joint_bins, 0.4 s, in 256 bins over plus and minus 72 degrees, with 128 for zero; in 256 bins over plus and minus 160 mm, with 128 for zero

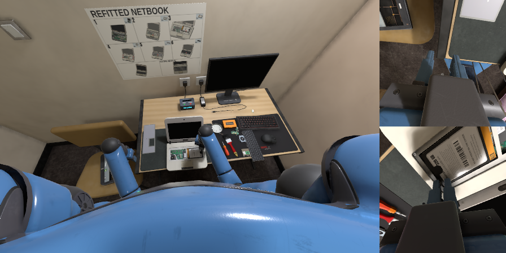R joints -18 -4 102 0 -99 -140, 396 -111 793, 0 1 -100, 37 93 1, 9. L joints 23 -12 122 0 -109 -24, 330 325 855, 0 1 -100, -1 -100 -1, 34. Torso joints 705. Base. Head -5 60. Camera 96 -5 1614, 49 -4 -87, -8 -100 0

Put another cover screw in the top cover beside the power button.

128 128 129 128 127 140 25 128 128 128 128 128 128 93 128 128 128 128 128 128
